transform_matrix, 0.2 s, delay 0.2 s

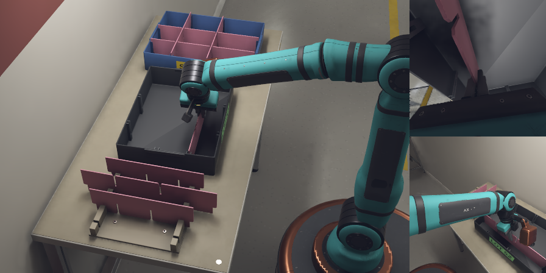R 608 -147 53, 2 -38 -92, 100 5 1, 2. Camera 315 1070 1155, 16 -70 -69, -97 -23 0
matrix: -0.040 0.999 0.023 0.608 0.922 0.045 -0.384 -0.147 -0.384 0.007 -0.923 0.053; gripper: 0.002

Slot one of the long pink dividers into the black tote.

matrix: -0.040 0.999 0.023 0.608 0.922 0.046 -0.384 -0.147 -0.385 0.006 -0.923 0.052; gripper: 0.016
